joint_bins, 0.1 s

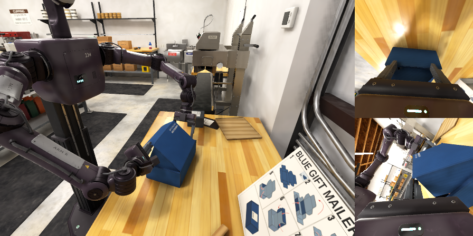R joints 76 44 -127 72 41 66 -37, 503 -99 167, -15 98 -9, 55 0 -83, 2. L joints 77 37 -91 72 -64 13 35, 566 135 91, 0 -43 -90, 100 0 0, 90. Torso joints 848. Base. Camera 817 -598 596, -32 83 -46, 94 35 0

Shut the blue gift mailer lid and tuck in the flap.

131 126 121 128 133 123 113 0 128 128 128 128 128 128 128 209 128 128 128 128
